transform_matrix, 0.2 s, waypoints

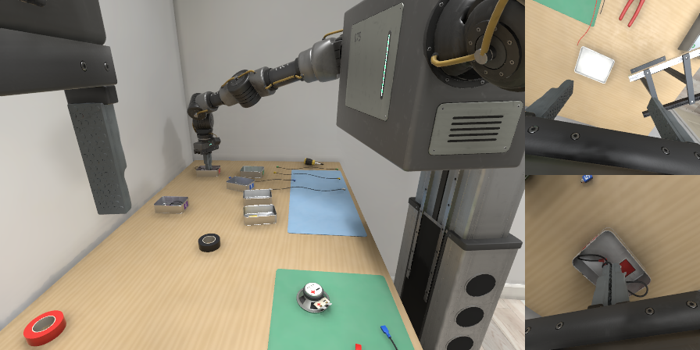R 568 -614 33, 0 0 -100, 54 84 0, 2. L 448 426 354, 0 0 -100, 0 100 0, 110. Base. Camera 346 537 433, -2 -93 -36, -100 3 -3
right matrix: -0.839 0.545 -0.003 0.568 0.545 0.839 0.000 -0.614 0.002 -0.002 -1.000 0.033; gripper: 0.002
left matrix: -1.000 0.000 0.000 0.448 0.000 1.000 0.000 0.426 0.000 0.000 -1.000 0.354; gripper: 0.110
base: 0.000 0.000 0.000

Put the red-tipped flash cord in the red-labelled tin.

right matrix: -0.522 0.853 -0.003 0.568 0.853 0.522 0.001 -0.614 0.002 -0.002 -1.000 0.031; gripper: 0.003
